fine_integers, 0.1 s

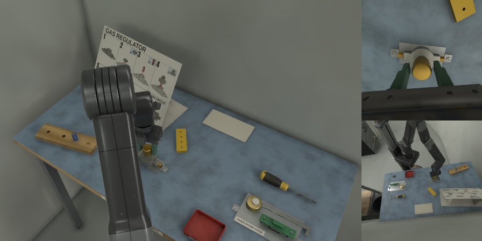R 534 -188 73, -1 0 -100, -72 -70 1, 46. Base. Camera -174 10 1010, 62 -29 -73, -42 -91 0
53436,-18769,7307,28886,-12238,-109,4628,0,0,0

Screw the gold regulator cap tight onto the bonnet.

53422,-18782,7311,28885,-12241,-61,629,-4,-4,0
